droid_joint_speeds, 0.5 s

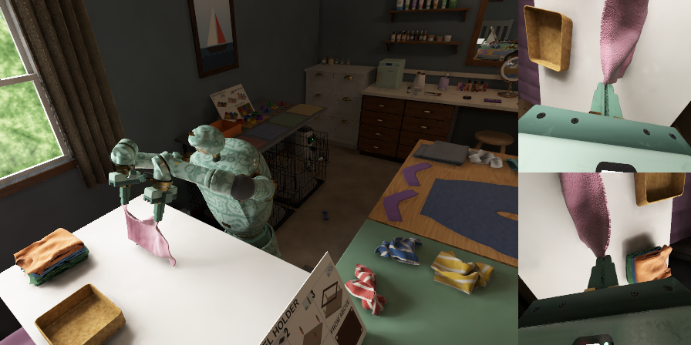R joints 129 33 -70 98 145 -136 28, 567 -145 240, 34 5 -94, 94 -1 34, 2. L joints 144 23 -90 93 141 -112 18, 563 63 239, 34 -6 -94, -94 -2 -34, 3. Torso joints 136. Base. Camera 1054 935 920, -69 -54 -49, -59 81 -6

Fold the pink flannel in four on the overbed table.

[-0.25, -0.14, 0.05, -0.34, -0.20, -0.02, -0.25, 0.99, -0.24, -0.12, -0.02, -0.35, -0.10, 0.00, -0.25, 0.99, -0.001, 0.000, 0.000, 0.000]
